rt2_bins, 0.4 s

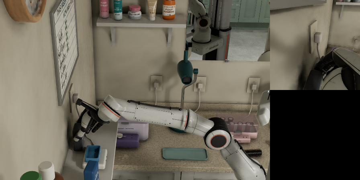R 670 466 79, 38 38 -84, 71 -71 -1, 65, tips 22 25 176, 30 110 178, 6 111 178, -17 106 173, -39 109 155. Camera -531 1284 1099, 63 -60 -49, -69 -73 1

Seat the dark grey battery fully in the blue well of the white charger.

0 122 129 165 128 128 128 162 129 129 128 128 126 128 128 127 128 128 126 128 128 126 128
